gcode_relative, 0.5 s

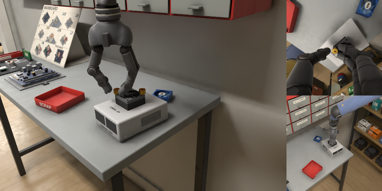R 635 -526 877, 1 1 -100, 26 -96 -1, 21, tips 0 -23 178, 15 20 178, -15 21 179. Base. Camera 96 -845 1140, 83 36 -43, 38 -92 -5

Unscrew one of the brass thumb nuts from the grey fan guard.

G91 G1 X2.3 Y0.0 Z0.3 A0.2 B0.4 C-51.7 S23.0
M100 (thumb) 0.0 2.6 -0.3
M100 (index) 0.0 -3.0 0.0
M100 (middle) 0.0 -2.9 0.0
